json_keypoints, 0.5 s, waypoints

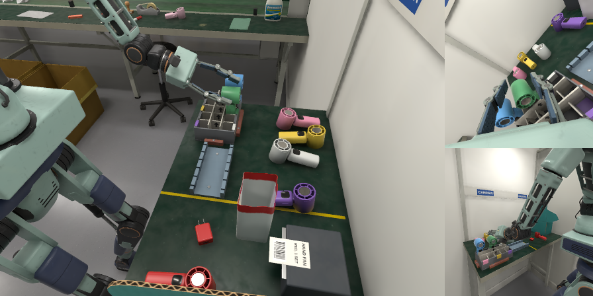R 450 358 946, 93 0 -37, -22 -82 -53, 62. Base. Camera 555 -301 1362, -14 70 -71, 98 18 -1
{"arm": {"points": [338.6, 358.4, 990.8, 458.7, 391.6, 967.5, 441.0, 324.5, 924.3]}, "base": [0.0, 0.0, 0.000]}

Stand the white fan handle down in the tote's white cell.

{"arm": {"points": [423.9, 320.2, 1024.1, 538.8, 320.3, 970.4, 482.2, 314.9, 911.6]}}
